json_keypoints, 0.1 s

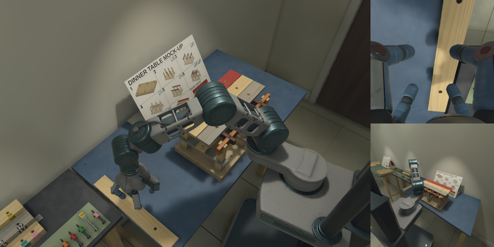R 551 321 909, -1 -1 -100, 77 63 -1, 80, tips 0 -50 158, 49 0 158, 0 50 158, -50 0 158. Base. Camera 162 686 1881, 30 -57 -76, -88 -47 0
{"arm": {"points": [551.9, 322.4, 1029.1, 512.4, 289.2, 909.7, 589.7, 352.7, 908.5], "thumb": [0.0, -49.5, 157.9], "index": [49.4, 0.0, 157.9], "middle": [0.0, 49.6, 157.9], "ring": [-49.7, 0.0, 158.0]}, "base": [0.0, 0.0, 0.000]}

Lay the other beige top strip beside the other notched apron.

{"arm": {"points": [556.0, 350.7, 996.6, 514.7, 322.1, 876.8, 597.3, 377.7, 876.4], "thumb": [0.0, -49.3, 157.9], "middle": [0.0, 49.8, 157.9], "ring": [-49.6, 0.0, 158.0]}}
